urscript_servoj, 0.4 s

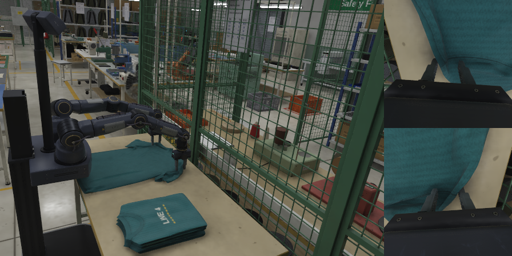R joints -2 84 -21 30 0 66 -90, 685 -200 24, 0 0 -100, 100 0 0, 44. L joints 14 88 52 31 -76 77 -74, 684 198 24, 0 0 -100, -100 0 0, 44. Torso joints 585. Base. Camera -93 -1622 904, 47 81 -35, 87 -48 8
servoj([-0.0433, 1.4668, -0.3583, 0.5235, 0.0043, 1.1593, -1.5700]) # right
rq_move(153) # right
servoj([0.2476, 1.5435, 0.9056, 0.5414, -1.3187, 1.3525, -1.2869]) # left
rq_move(153) # left
set_torso([0.585])
set_base([0.000, 0.000, 0.0000])

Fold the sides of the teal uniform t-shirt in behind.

servoj([-0.0489, 1.4452, -0.3591, 0.5492, 0.0042, 1.1559, -1.5637]) # right
servoj([0.2519, 1.5290, 0.9051, 0.5596, -1.3150, 1.3583, -1.2749]) # left
